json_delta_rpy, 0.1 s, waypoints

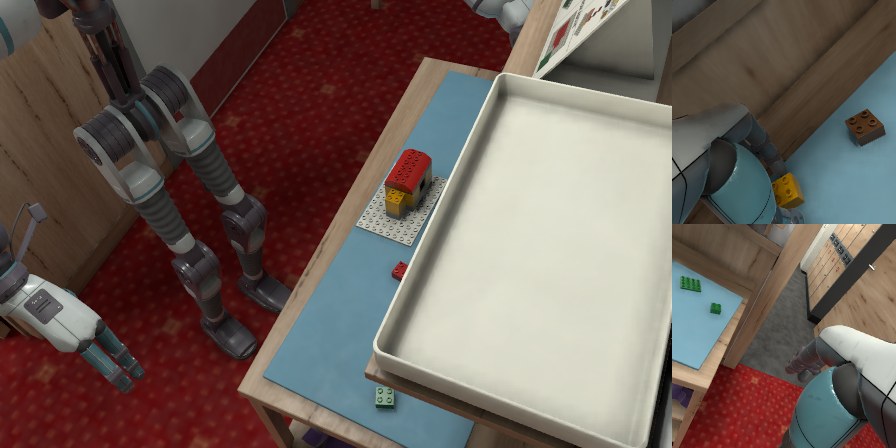R 428 -436 249, 1 0 -100, 100 1 1, 119, tips 21 -14 152, 30 130 154, 6 130 155. L 750 505 33, 2 0 -100, -99 12 -2, 27, tips 22 -25 153, 22 -90 155, 9 -54 93. Base. Camera 1047 -470 1096, -44 40 -80, 78 62 -12

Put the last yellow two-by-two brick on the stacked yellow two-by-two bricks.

{"right": {"position": {"x": -0.4, "y": 0.0, "z": -0.3}, "rotation": {"roll": -0.3, "pitch": 0.4, "yaw": -0.7}, "thumb": {"thumb_x": -0.1, "thumb_y": 0.1, "thumb_z": 0.0}, "index": {"index_x": 0.0, "index_y": -0.1, "index_z": 0.0}}, "left": {"position": {"x": -0.1, "y": 0.4, "z": 1.2}, "rotation": {"roll": 0.1, "pitch": -0.1, "yaw": 0.0}, "thumb": {"thumb_x": -0.1, "thumb_y": -0.1, "thumb_z": 0.0}, "index": {"index_x": 0.1, "index_y": 0.1, "index_z": 0.1}, "middle": {"middle_x": 0.0, "middle_y": -0.5, "middle_z": -0.1}}, "base": {"forward": 0.2, "left": 0.2, "turn_left": 0.0}}
